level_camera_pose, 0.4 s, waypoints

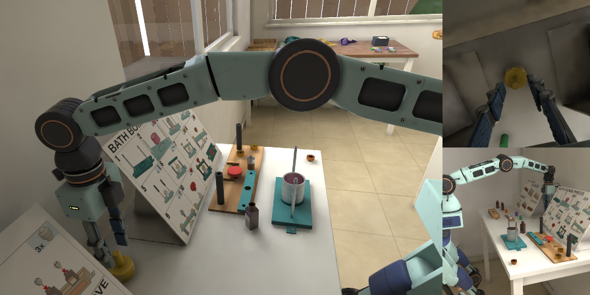R -244 450 383, 0 100 0, 22 0 97, 44. Base. Camera 533, -3 50 86, 100 5 0
R439613346500600500522500597044 B500500500

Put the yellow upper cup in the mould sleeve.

R439618346500600500521500598044
